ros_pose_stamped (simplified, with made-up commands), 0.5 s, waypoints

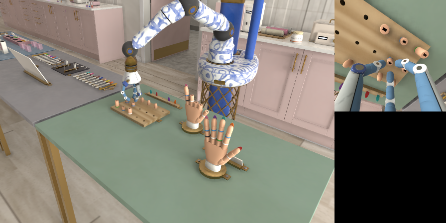R 471 -356 59, 0 0 -100, -35 -94 0, 25, tips 0 -20 146, 18 10 147, -18 10 147. Base. Camera 1477 210 622, -82 -31 -49, -36 93 2
pose: {position: {x: 0.4712, y: -0.3558, z: 0.0594}, orientation: {x: 0.984, y: -0.180, z: -0.001, w: 0.001}}
gripper: {position: 0.0252}
thumb: {thumb_x: 0.0000, thumb_y: -0.0204, thumb_z: 0.1461}
index: {index_x: 0.0180, index_y: 0.0104, index_z: 0.1466}
middle: {middle_x: -0.0179, middle_y: 0.0102, middle_z: 0.1466}
base: {forward: 0.0000, left: 0.0000, turn_left: 0.000}

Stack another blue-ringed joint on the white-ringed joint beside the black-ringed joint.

pose: {position: {x: 0.4711, y: -0.3553, z: 0.0315}, orientation: {x: 0.983, y: -0.183, z: 0.001, w: -0.003}}
gripper: {position: 0.0245}
thumb: {thumb_x: 0.0000, thumb_y: -0.0198, thumb_z: 0.1461}
index: {index_x: 0.0173, index_y: 0.0098, index_z: 0.1465}
middle: {middle_x: -0.0176, middle_y: 0.0097, middle_z: 0.1465}
base: {forward: 0.0002, left: 0.0000, turn_left: 0.000}
